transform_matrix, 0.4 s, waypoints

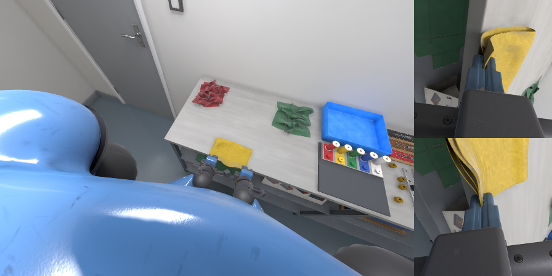R 349 -83 845, 72 0 -69, 69 0 72, 3. L 349 82 845, 72 0 -69, 69 0 72, 3. Base. Camera 90 23 1564, 44 17 -88, 36 -93 0
right matrix: -0.001 0.694 0.720 0.349 1.000 0.001 0.000 -0.083 -0.001 0.720 -0.694 0.845; gripper: 0.003
left matrix: 0.004 0.692 0.722 0.349 1.000 -0.003 -0.002 0.082 0.001 0.722 -0.692 0.845; gripper: 0.003
base: 0.000 0.000 0.000

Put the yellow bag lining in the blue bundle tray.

right matrix: -0.002 0.728 0.685 0.445 1.000 0.005 -0.002 -0.093 -0.005 0.685 -0.728 0.962; gripper: 0.000
left matrix: 0.004 0.731 0.683 0.445 1.000 -0.006 0.000 0.072 0.005 0.683 -0.731 0.961; gripper: 0.000
